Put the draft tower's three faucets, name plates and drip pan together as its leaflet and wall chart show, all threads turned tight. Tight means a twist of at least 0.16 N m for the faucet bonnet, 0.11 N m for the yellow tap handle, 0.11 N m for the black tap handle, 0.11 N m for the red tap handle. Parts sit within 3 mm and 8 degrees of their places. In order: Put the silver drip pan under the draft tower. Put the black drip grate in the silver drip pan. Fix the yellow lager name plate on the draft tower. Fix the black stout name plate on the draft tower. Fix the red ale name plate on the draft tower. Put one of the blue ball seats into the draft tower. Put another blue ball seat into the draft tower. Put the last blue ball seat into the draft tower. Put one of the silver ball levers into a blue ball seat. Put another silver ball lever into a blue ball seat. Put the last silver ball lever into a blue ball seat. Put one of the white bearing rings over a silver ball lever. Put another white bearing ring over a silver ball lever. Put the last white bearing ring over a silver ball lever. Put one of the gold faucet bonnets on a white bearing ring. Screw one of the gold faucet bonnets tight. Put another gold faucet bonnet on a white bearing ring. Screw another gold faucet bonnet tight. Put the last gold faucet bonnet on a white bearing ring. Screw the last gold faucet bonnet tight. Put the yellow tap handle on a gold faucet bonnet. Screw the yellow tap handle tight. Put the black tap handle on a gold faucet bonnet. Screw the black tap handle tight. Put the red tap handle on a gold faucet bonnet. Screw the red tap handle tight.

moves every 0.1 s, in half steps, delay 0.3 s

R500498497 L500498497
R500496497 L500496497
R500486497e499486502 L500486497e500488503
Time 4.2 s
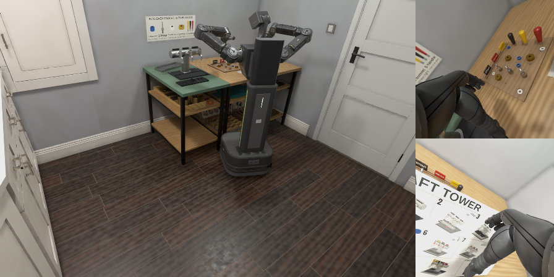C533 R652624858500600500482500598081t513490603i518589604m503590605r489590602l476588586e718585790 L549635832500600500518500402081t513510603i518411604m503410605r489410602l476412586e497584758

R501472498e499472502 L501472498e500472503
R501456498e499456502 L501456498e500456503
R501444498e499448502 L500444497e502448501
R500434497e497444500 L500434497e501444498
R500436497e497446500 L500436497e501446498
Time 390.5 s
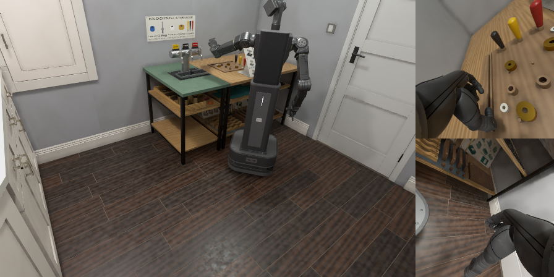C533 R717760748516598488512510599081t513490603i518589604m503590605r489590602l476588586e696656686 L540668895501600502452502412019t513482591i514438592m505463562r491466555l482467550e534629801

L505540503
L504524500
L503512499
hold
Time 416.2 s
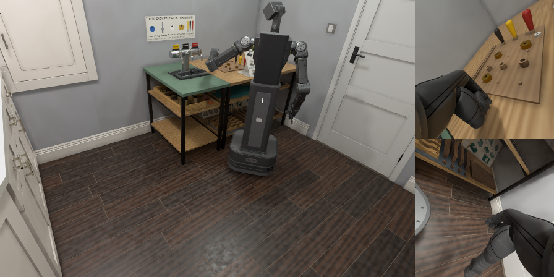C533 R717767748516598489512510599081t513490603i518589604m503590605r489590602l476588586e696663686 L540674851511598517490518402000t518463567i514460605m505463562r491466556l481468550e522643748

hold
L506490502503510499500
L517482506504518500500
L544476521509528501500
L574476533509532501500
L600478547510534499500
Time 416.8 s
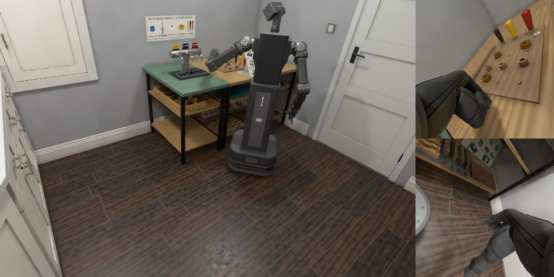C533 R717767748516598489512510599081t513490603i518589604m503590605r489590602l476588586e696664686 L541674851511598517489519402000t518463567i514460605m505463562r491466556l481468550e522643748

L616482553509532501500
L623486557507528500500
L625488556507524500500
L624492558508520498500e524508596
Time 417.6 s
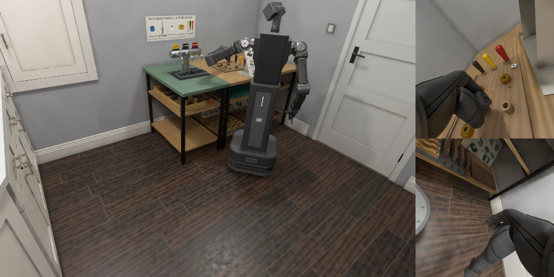C533 R717767748516598488512510599081t513490603i518589604m503590605r489590602l476588586e696664686 L574669868517596522458527413000t518463567i514460605m505463562r491466556l481468550e523640775

L612506551510528499500
L595512542510528499500
L577516532510528499500
L553524522507520500500
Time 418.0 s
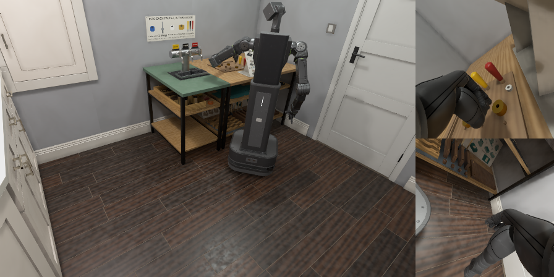C533 R717767748516598488512510599081t513490603i518589604m503590605r489590602l476588586e696664686 L592669876520595523448530420000t518463567i514460605m505463562r491466556l481468550e531646786

L532528513504514500500
L517522506
hold
hold
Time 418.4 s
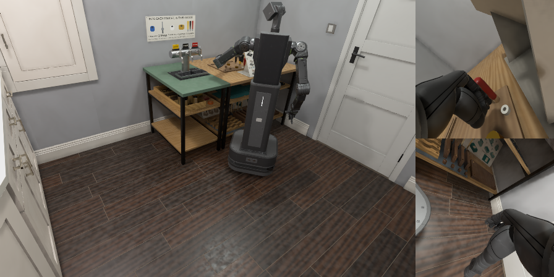C533 R717767748516598488512510599081t513490603i518589604m503590605r489590602l476588586e696664686 L605672883523594524436533431000t518463567i514460605m505463562r491466556l481468550e541650795

hold
hold
hold
hold
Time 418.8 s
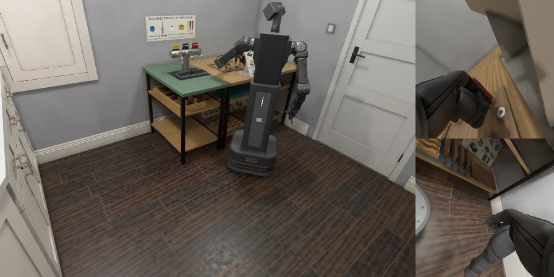C533 R717767748516598488512510599081t513490603i518589604m503590605r489590602l476588586e696664686 L608675884524594524434534433000t518463567i514460605m505463562r491466556l481468550e543651796

L498500496
hold
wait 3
L500510500501500498500
L500524500
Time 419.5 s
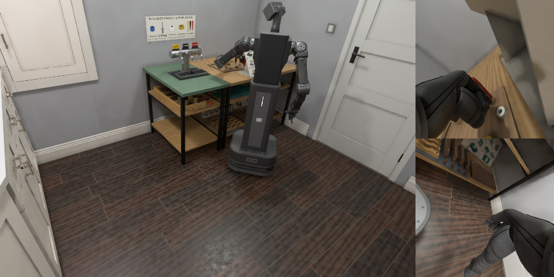C533 R717767748516598488512510599081t513490603i518589604m503590605r489590602l476588586e696664686 L607675884524594524434534433000t518463567i514460605m505463562r491466556l481468550e542651796

L502534501
L501536498
L500530500502498501500
L501522498
L501514498
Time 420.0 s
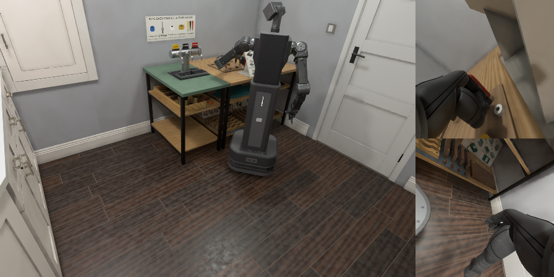C533 R717767748516598488512510599081t513490603i518589604m503590605r490590602l476588586e696664686 L607679884525594524434535433000t518463567i514460605m505463562r491466556l481468550e543652795

L501508498
hold
hold
L497502501
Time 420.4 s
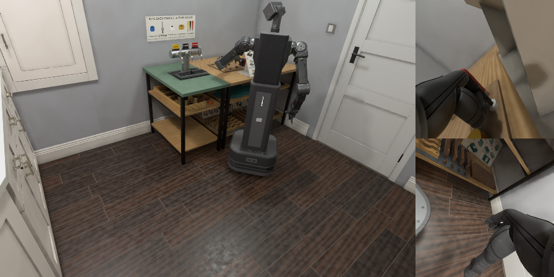C533 R717767748516598488512510599081t513490603i518589604m503590605r489590602l476588586e696664686 L607683884524594525435535433000t518463567i514460605m505463562r491466556l481468550e544653794

L494502506
L485502512
L479500518
L471500527
L465502532500500500500
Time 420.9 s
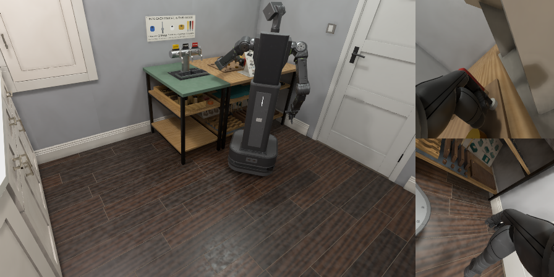C533 R717767748516598489512510599081t513490603i518589604m503590605r489590602l476588586e696664686 L607683884524594525435535433000t518463567i514460605m505463562r491466556l481468550e544653795

L460500536
L457498537
L456496539
L456498539
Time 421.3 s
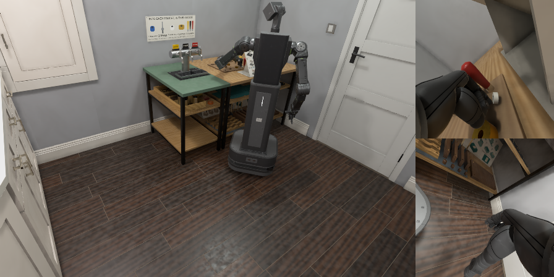C533 R717767748516598488512510599081t513490603i518589604m503590605r489590602l476588586e696664686 L603683888524594525435535433000t518463567i514460605m505463562r491466556l481468550e544652796

L459498538
L462498533
L469498526
L476496518
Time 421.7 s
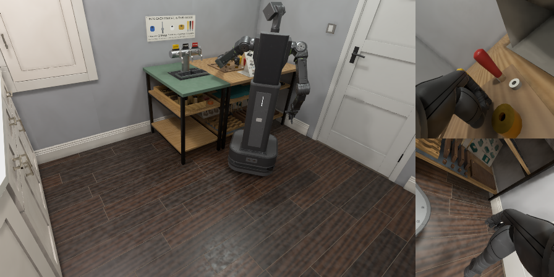C533 R717767748516598488512510599081t513490603i518589604m503590605r490590602l476588586e696664686 L595683895524594525435535433000t518463567i514460605m505463562r491466556l481468550e545650800

L485496512
L490498508
hold
hold
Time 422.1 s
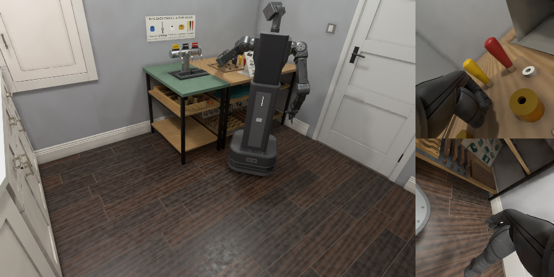C533 R717767748516598488512510599081t513490603i518589604m503590605r489590602l476588586e696664686 L590683900524594525435535433000t518463567i514460605m505463562r491466556l481468550e547649803

L501494498
L501488498
L501478498
L499470497
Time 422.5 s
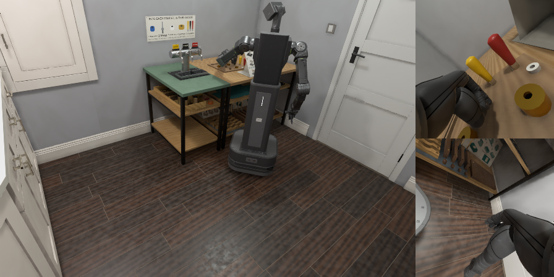C533 R717767748516598488512510599081t513490603i518589604m503590605r489590602l476588586e696664686 L588683901524594525435535433000t518463567i514460605m505463562r491466556l481468550e547648804

L499460497
L499454497
L501464498
hold
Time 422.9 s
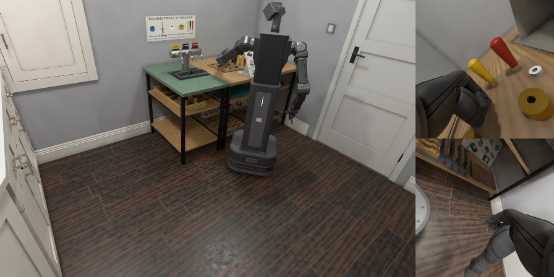C533 R717767748516598488512510599081t513490603i518589604m503590605r489590602l476588586e696664686 L589681901524594525435535433000t518463567i514460605m505463562r491466556l481468550e547647804

L501492498
hold
hold
L515500484500502500500
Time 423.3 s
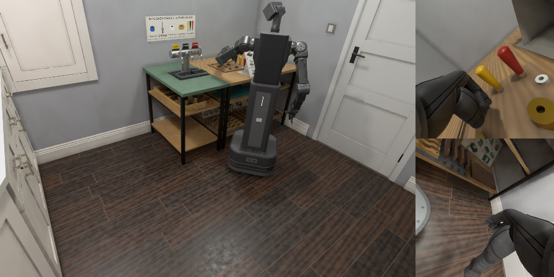C533 R717767748516598488512510599081t513490603i518589604m503590605r489590602l476588586e696664686 L588675901524594525435535433000t518463567i514460605m505463562r491466556l481468550e545645804

L532502468499504502500
L552506448499506502500
L566506438498508503500
L573508430496510502500
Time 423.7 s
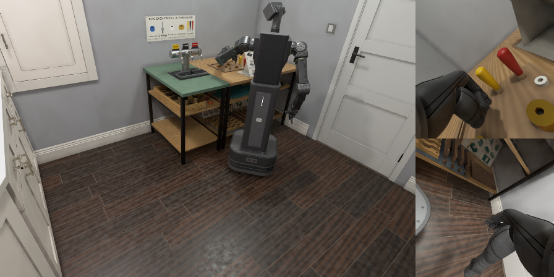C533 R717767748516598488512510599081t513490603i518589604m503590605r489590602l476588586e696664686 L590675899524594525434534433000t518463567i514460605m505463562r491466556l481468550e544646803

L573508430496510502500
L567510436497508501500
L557514444497508501500
L543524459
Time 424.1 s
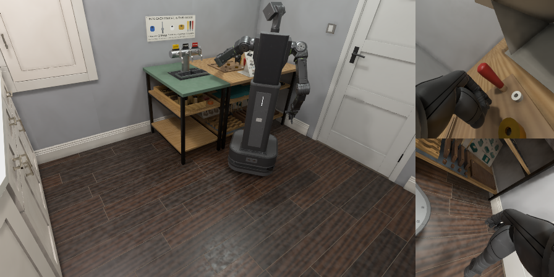C533 R717767748516598488512510599081t513490603i518589604m503590605r489590602l476588586e696664686 L600676890523595523431532435000t518463567i514460605m505463562r491466556l481468550e543648800

L527532472
L515532484
L508528491
L501518498
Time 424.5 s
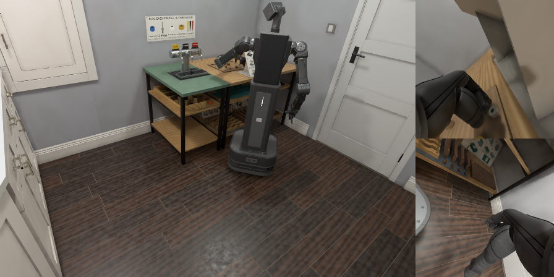C533 R717767748516598488512510599081t513490603i518589604m503590605r489590602l476588586e696664686 L610679881523595520428531438000t518463567i514460605m505463562r491466556l481468550e543650797

L496508502
L491502506
L489498510
L485498512
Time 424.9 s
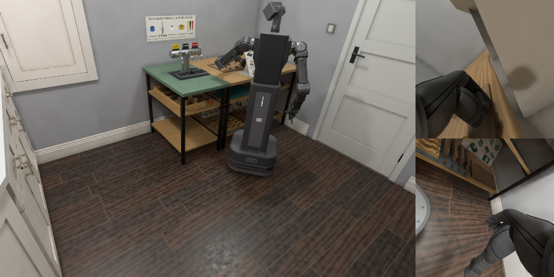C533 R717767748516598488512510599081t513490603i518589604m503590605r489590602l476588586e696664686 L611684880524595520428531438000t518463567i514460605m505463562r491466556l481468550e544652796

L483498515
L482498517
L481498519
L481498519
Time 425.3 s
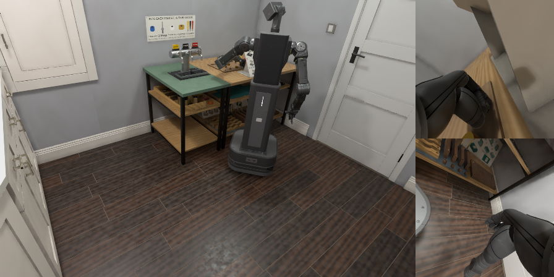C533 R717767748516598488512510599081t513490603i518589604m503590605r489590602l476588586e696664686 L609684882524595520428531438000t518463567i514460605m505463562r491466556l481468550e544652796

L479498518
L480498516
L483498515
L489498510
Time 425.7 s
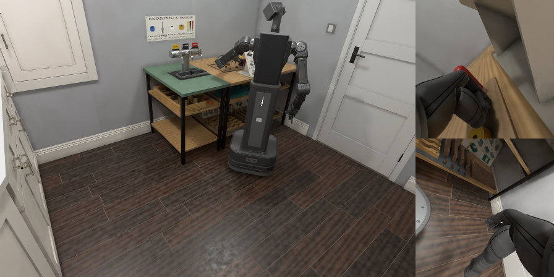C533 R717767748516598488512510599081t513490603i518589604m503590605r489590602l476588586e696664686 L606684885524595520428531438000t518463567i514460605m505463562r491466556l481468550e544651797

hold
hold
hold
hold
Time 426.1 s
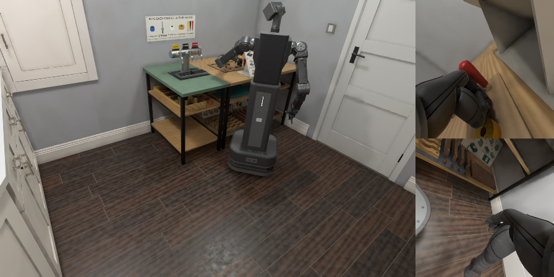C533 R717767748516598488512510599081t513490603i518589604m503590605r490590602l476588586e696664686 L603684888524595520428531438000t518463567i514460605m505463562r491466556l481468550e545650799

hold
L502494497
L502488497502500501500
L501478498
L497468501
L495462504
L493462507
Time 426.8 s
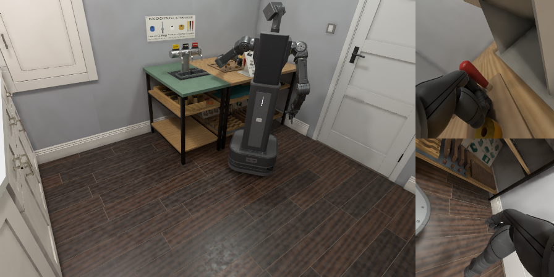C533 R717767748516598488512510599081t513490603i518589604m503590605r489590602l476588586e696664686 L603683888524595520428531438000t518463567i514460605m505463562r491466556l481468550e544650799

L495474504
L497486501
hold
hold
